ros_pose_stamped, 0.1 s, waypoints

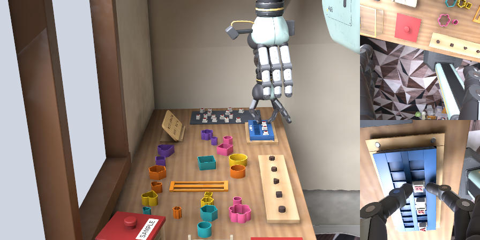R 253 -386 46, 0 1 -100, -99 16 1, 18, tips 0 -20 145, 23 90 139, 0 16 146, -23 91 139. L 417 356 409, 0 0 -100, 0 -100 0, 126, tips 0 76 145, 23 -74 147, 0 -74 147, -23 -74 147. Base. Camera 688 1465 726, -6 -94 -33, -100 8 -5
right_pose: {position: {x: 0.2526, y: -0.3861, z: 0.0460}, orientation: {x: -0.648, y: 0.762, z: 0.005, w: 0.002}}
right_gripper: {position: 0.0182}
right_thumb: {thumb_x: 0.0000, thumb_y: -0.0195, thumb_z: 0.1447}
right_index: {index_x: 0.0230, index_y: 0.0905, index_z: 0.1389}
right_middle: {middle_x: 0.0000, middle_y: 0.0164, middle_z: 0.1461}
right_ring: {ring_x: -0.0230, ring_y: 0.0905, ring_z: 0.1389}
left_pose: {position: {x: 0.4170, y: 0.3564, z: 0.4088}, orientation: {x: 1.000, y: 0.000, z: -0.001, w: 0.000}}
left_gripper: {position: 0.1261}
left_thumb: {thumb_x: 0.0000, thumb_y: 0.0757, thumb_z: 0.1449}
left_index: {index_x: 0.0230, index_y: -0.0741, index_z: 0.1465}
left_middle: {middle_x: 0.0000, middle_y: -0.0741, middle_z: 0.1465}
left_ring: {ring_x: -0.0230, ring_y: -0.0741, ring_z: 0.1465}
base: {forward: 0.0000, left: 0.0000, turn_left: 0.000}

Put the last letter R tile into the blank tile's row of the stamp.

right_pose: {position: {x: 0.2535, y: -0.3864, z: 0.0480}, orientation: {x: -0.648, y: 0.761, z: 0.008, w: 0.007}}
right_gripper: {position: 0.0191}
right_thumb: {thumb_x: 0.0000, thumb_y: -0.0204, thumb_z: 0.1450}
right_index: {index_x: 0.0230, index_y: 0.0955, index_z: 0.1349}
right_middle: {middle_x: 0.0000, middle_y: 0.0174, middle_z: 0.1461}
right_ring: {ring_x: -0.0230, ring_y: 0.0955, ring_z: 0.1349}
left_pose: {position: {x: 0.4177, y: 0.3566, z: 0.4085}, orientation: {x: 1.000, y: 0.000, z: 0.000, w: 0.000}}
base: {forward: 0.0004, left: 0.0003, turn_left: 0.000}
